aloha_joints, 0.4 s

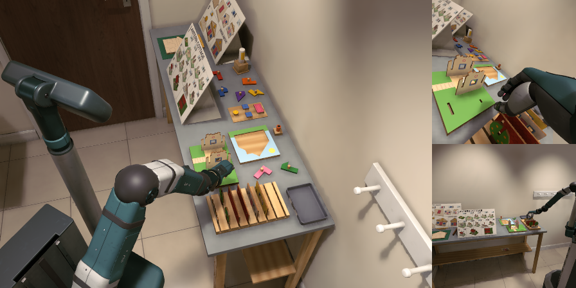R joints -85 35 110 -18 19, 84 627 921, -18 30 -94, 34 91 23, 13, tips 15 32 124, 21 61 126, 4 61 125. Torso joints 617. Base. Camera 466 -110 2072, -31 57 -76, 87 50 1
[-1.491, 0.612, 1.924, -0.310, 0.336, 0.14, 0.015, 0.032, 0.124, 0.021, 0.061, 0.126, 0.004, 0.061, 0.125, 0.617, 0.000, 0.000, 0.000]

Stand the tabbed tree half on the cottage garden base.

[-1.456, 0.600, 2.015, -0.403, 0.530, 0.15, 0.015, 0.032, 0.124, 0.021, 0.061, 0.126, 0.004, 0.062, 0.125, 0.617, 0.000, 0.000, -0.001]
